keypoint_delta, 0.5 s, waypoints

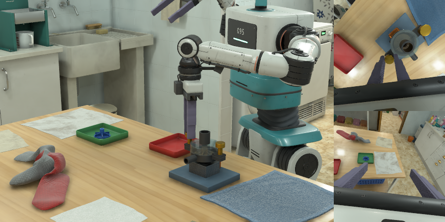R -18 274 2242, -75 54 -38, -50 -10 86, 128. L 65 537 1562, 0 100 0, 18 0 -98, 27. Base. Camera 668, 0 29 96, 100 1 0

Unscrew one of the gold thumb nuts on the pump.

R500500500 L500500500521499521481499481 B500500500
